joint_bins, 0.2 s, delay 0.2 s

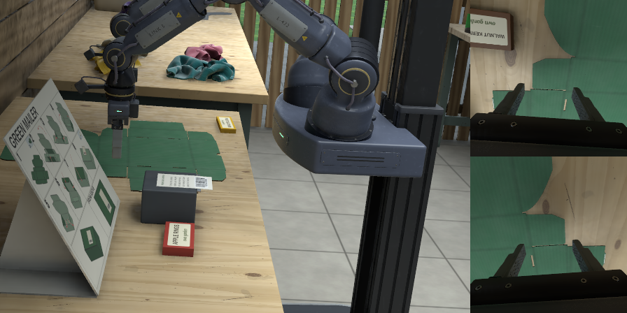R joints -1 55 -8 74 -12 51 3, 580 -224 69, 0 7 -100, 0 -100 -7, 76. L joints -10 59 -6 73 -14 50 16, 579 115 68, 0 -7 -100, 0 -100 7, 77. Torso joints 533. Base. Camera 566 1884 637, -14 -94 -31, -99 12 9

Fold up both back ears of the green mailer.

130 135 128 126 128 122 127 176 130 135 127 126 128 122 128 179 128 128 128 128
